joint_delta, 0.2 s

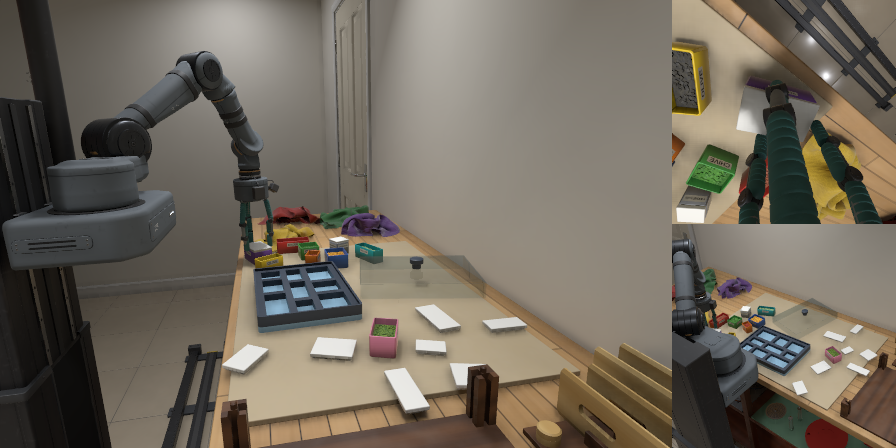R joints -91 43 48 102 -9 34 138, 318 443 63, 1 1 -100, -99 15 -1, 69. Torso joints 870. Base. Camera 355 -786 396, 17 96 -23, 98 -18 -3

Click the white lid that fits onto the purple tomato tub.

R500502495506506497494509 B500500500
